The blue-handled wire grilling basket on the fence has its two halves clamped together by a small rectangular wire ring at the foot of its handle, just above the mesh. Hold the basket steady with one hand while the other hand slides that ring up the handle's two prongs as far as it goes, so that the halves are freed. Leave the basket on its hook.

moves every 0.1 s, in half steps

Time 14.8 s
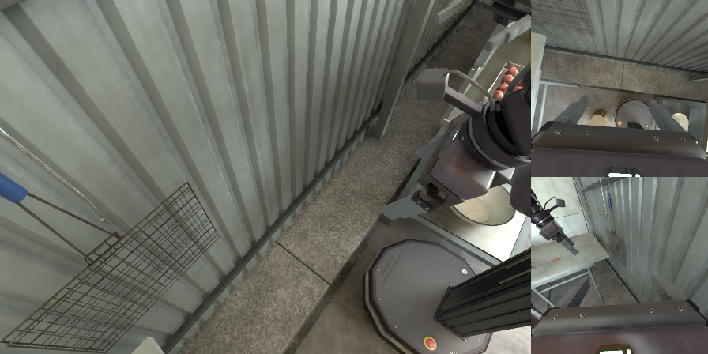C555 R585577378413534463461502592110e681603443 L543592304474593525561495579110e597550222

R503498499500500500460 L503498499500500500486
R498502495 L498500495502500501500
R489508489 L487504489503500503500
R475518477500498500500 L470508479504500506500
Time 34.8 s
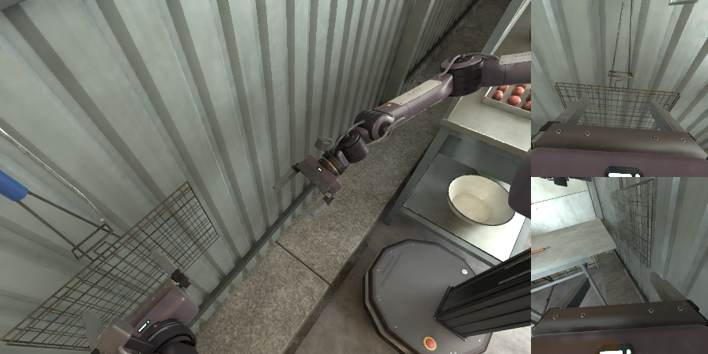C555 R499655332423534446446510584110e619623406 L433609274428531562566500575110e561589221

hold
L503496499
hold
hold
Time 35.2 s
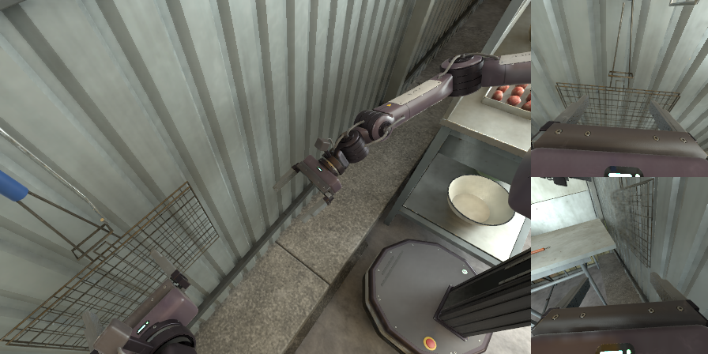C555 R499655332423534446446510584110e619623406 L433609274428531562566500575110e561589221

hold
hold
hold
hold
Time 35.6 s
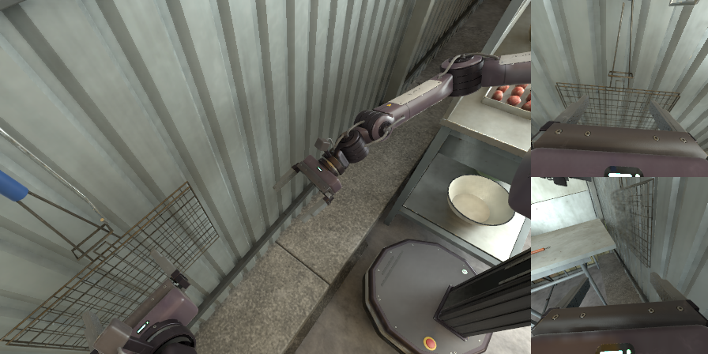C555 R499655332423534446446510584110e619623406 L433609274428531562566500575110e561589221

hold
hold
hold
hold
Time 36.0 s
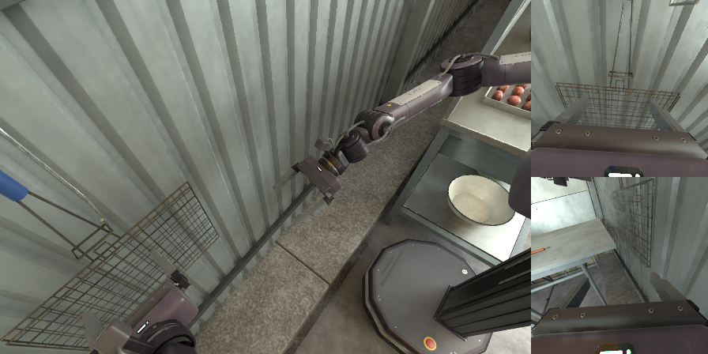C555 R499655332423534446446510584110e619623406 L433609274428531562566500575110e561589221

hold
hold
hold
hold
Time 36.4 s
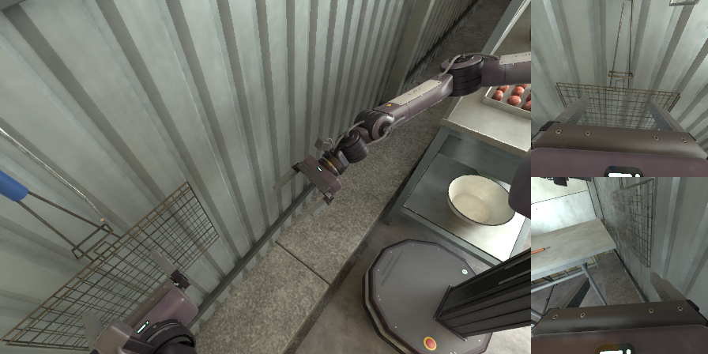C555 R499655332423534446446510584110e619623406 L433609274428531562566500575110e561589221

done
